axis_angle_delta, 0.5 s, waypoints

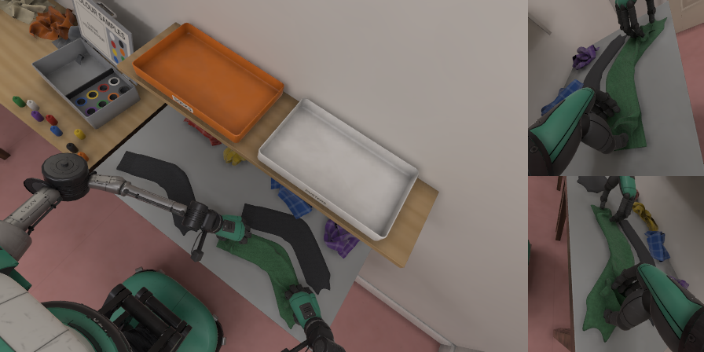R 421 -351 27, 1 0 -100, 60 80 0, 40, tips 15 19 124, 21 74 126, 4 75 125, -13 75 122, -27 77 109. L 470 -75 27, -1 0 -100, -52 85 0, 41, tips 15 -19 124, 21 -75 125, 4 -75 125, -12 -75 121, -28 -76 109. Base. Camera 322 -179 978, 38 15 -91, 58 -81 11

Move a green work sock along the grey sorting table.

right position: 2.0 -0.5 2.7; rotation: 0.77 0.44 0.46 0.1; gripper: 4.1; thumb: 0.0 -0.1 0.0; index: 0.0 0.1 0.0; middle: 0.0 0.1 0.0; ring: 0.0 0.0 0.0; little: 0.0 0.0 0.0
left position: 1.4 0.1 2.4; gripper: 4.1; thumb: 0.0 0.0 0.0; index: 0.0 0.0 0.0; middle: 0.0 -0.1 0.0; ring: 0.0 0.0 0.0; little: 0.0 0.1 0.0
base: 0.0 0.0 0.0
